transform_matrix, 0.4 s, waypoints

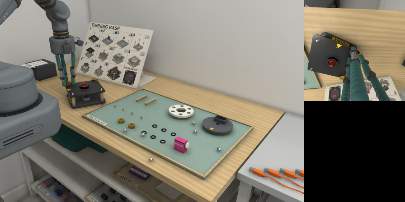R 445 355 876, 1 0 -100, -69 73 0, 31. Camera -171 -648 1319, 69 58 -43, 64 -77 1
matrix: -0.726 -0.688 0.007 0.445 -0.688 0.726 0.002 0.355 -0.007 -0.004 -1.000 0.876; gripper: 0.031

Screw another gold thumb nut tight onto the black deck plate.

matrix: 0.056 -0.998 0.004 0.446 -0.998 -0.056 0.005 0.355 -0.005 -0.004 -1.000 0.876; gripper: 0.033
